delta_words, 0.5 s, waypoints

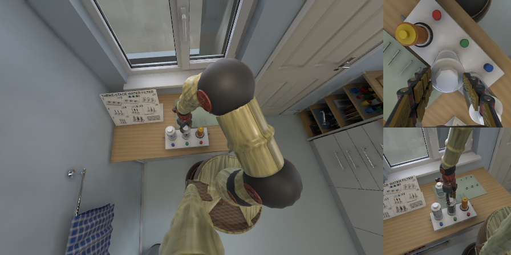R -41 854 327, 0 100 0, -62 0 -78, 56. Camera 1065, 0 93 36, 100 0 0

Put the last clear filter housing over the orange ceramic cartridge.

R left 4 up 37 away 20 ccw 16
